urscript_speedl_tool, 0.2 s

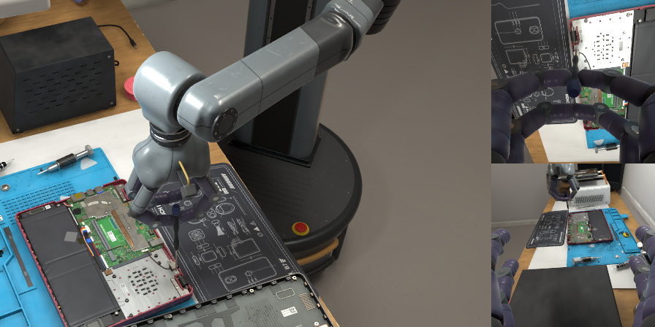R -329 778 1188, 50 29 -81, -86 9 -50, 151, tips 22 -87 176, 22 87 176, -22 87 176, -22 -87 176. L -40 899 793, 3 100 3, -94 4 -34, 4, tips 22 12 156, 22 -11 155, -22 -6 154, -22 7 154. Camera 1039, 6 70 71, 100 -9 0

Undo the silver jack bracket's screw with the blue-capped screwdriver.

speedl(in_tool([0.000, 0.000, 0.000, 0.00, 0.00, 0.00]), a=5) # right
rq_move(0) # right
set_thumb([0.000, 0.000, 0.000]) # right
set_index([0.000, 0.000, 0.000]) # right
set_middle([0.000, 0.000, 0.000]) # right
set_ring([0.000, 0.000, 0.000]) # right
speedl(in_tool([0.004, 0.040, -0.001, -0.20, -0.07, -1.84]), a=5) # left
rq_move(255) # left
set_thumb([0.000, 0.000, 0.000]) # left
set_index([0.000, 0.000, 0.000]) # left
set_middle([0.000, 0.000, 0.000]) # left
set_ring([0.000, 0.000, 0.000]) # left
